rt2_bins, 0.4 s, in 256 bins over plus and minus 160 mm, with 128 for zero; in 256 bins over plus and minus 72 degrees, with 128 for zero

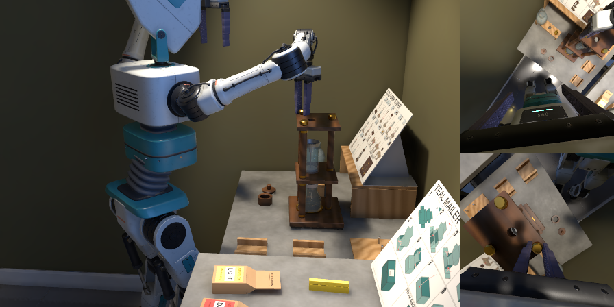R 482 -274 1107, 0 0 -100, -2 100 0, 27. L 302 3 1351, 0 0 -100, 0 -100 0, 128. Base. Camera -721 -1444 1555, 56 75 -34, 80 -61 -3

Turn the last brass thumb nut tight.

0 128 128 129 128 128 53 223 128 128 128 128 128 128 0 128 128 128
